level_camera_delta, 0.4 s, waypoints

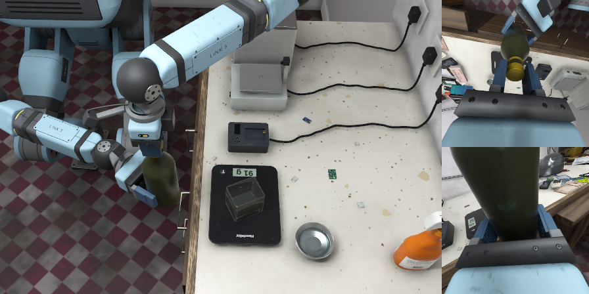R -131 860 511, 82 -6 -56, -56 0 -83, 70. L -133 690 511, 0 100 0, 3 0 100, 31. Camera 1670, 0 81 59, 100 0 0

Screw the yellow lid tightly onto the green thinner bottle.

R500500500500500500494 L500498500500500500496
